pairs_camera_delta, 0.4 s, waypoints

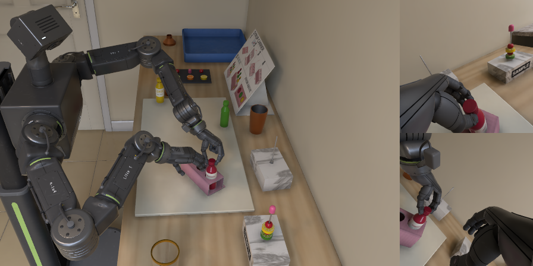R -27 111 1141, 32 70 64, 91 -42 1, 47, tips 12 9 105, 17 69 105, 4 69 105, -11 70 102, -23 72 92. L 43 100 1291, -2 98 21, -100 -3 4, 17, tips 12 -23 104, 21 -53 105, 5 -53 105, -8 -36 47, -18 -35 43. Base. Camera 1009, 3 -79 -61

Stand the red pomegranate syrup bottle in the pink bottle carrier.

R: position x=+0 y=+0 z=+0 rotation rx=-0.1 ry=-0.8 rz=+0.0 grip=-1 thumb thumb_x=+0 thumb_y=+0 thumb_z=+0 index index_x=+0 index_y=+0 index_z=+0 middle middle_x=+0 middle_y=+0 middle_z=+0 ring ring_x=+0 ring_y=+0 ring_z=+0 little little_x=+0 little_y=+0 little_z=+0 | L: position x=+0 y=+1 z=+1 rotation rx=+0.0 ry=-0.2 rz=-0.1 grip=+3 thumb thumb_x=-1 thumb_y=+2 thumb_z=+0 index index_x=+0 index_y=-2 index_z=+0 middle middle_x=+0 middle_y=-3 middle_z=+0 ring ring_x=+0 ring_y=+0 ring_z=+0 little little_x=+0 little_y=+0 little_z=+0 | base forward=+0 left=+0 turn_left=+0.0
